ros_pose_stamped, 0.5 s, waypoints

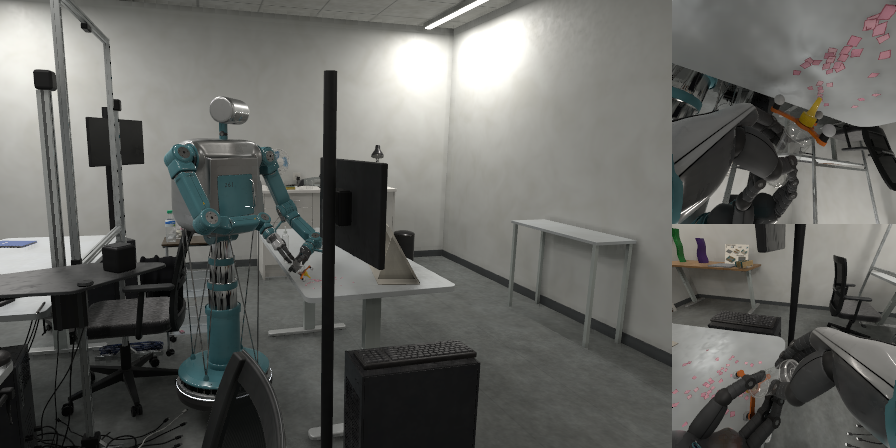R 388 86 114, 39 47 -79, 72 -69 -6, 20, tips 15 33 122, 24 66 124, 6 70 124. L 403 109 87, 54 -83 14, 44 42 79, 20, tips 14 -35 122, 22 -71 125, 6 -69 124. Base. Camera 1846 -1386 626, -62 76 -17, 77 63 1
right_pose: {position: {x: 0.3883, y: 0.0863, z: 0.1139}, orientation: {x: -0.873, y: -0.363, z: -0.287, w: 0.152}}
right_gripper: {position: 0.0195}
right_thumb: {thumb_x: 0.0149, thumb_y: 0.0334, thumb_z: 0.1219}
right_index: {index_x: 0.0237, index_y: 0.0655, index_z: 0.1238}
right_middle: {middle_x: 0.0060, middle_y: 0.0704, middle_z: 0.1235}
left_pose: {position: {x: 0.4029, y: 0.1089, z: 0.0871}, orientation: {x: 0.539, y: 0.375, z: -0.026, w: 0.754}}
left_gripper: {position: 0.0202}
left_thumb: {thumb_x: 0.0145, thumb_y: -0.0347, thumb_z: 0.1221}
left_index: {index_x: 0.0223, index_y: -0.0707, index_z: 0.1245}
left_middle: {middle_x: 0.0059, middle_y: -0.0690, middle_z: 0.1239}
base: {forward: 0.0000, left: 0.0000, turn_left: 0.000}

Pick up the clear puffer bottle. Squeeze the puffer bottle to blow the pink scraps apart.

right_pose: {position: {x: 0.3894, y: 0.0852, z: 0.1147}, orientation: {x: -0.873, y: -0.363, z: -0.287, w: 0.152}}
right_gripper: {position: 0.0039}
right_thumb: {thumb_x: 0.0193, thumb_y: 0.0612, thumb_z: 0.1102}
right_index: {index_x: 0.0214, index_y: 0.0504, index_z: 0.1195}
right_middle: {middle_x: 0.0059, middle_y: 0.0551, middle_z: 0.1188}
left_pose: {position: {x: 0.4022, y: 0.1105, z: 0.0867}, orientation: {x: 0.539, y: 0.375, z: -0.026, w: 0.754}}
left_gripper: {position: 0.0042}
left_thumb: {thumb_x: 0.0178, thumb_y: -0.0624, thumb_z: 0.1092}
left_index: {index_x: 0.0218, index_y: -0.0541, index_z: 0.1200}
left_middle: {middle_x: 0.0057, middle_y: -0.0532, middle_z: 0.1187}
